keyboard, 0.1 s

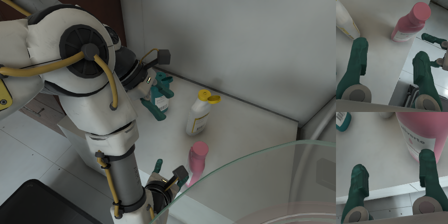R 30 516 200, 35 54 77, 88 10 -47, 66. L 5 364 312, 67 72 -16, -27 4 -96, 58. Camera 639, 3 78 62, 100 -4 0

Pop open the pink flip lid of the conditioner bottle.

R> d15 f4 s10 q4 l2 L> a5 r2 s13 k1
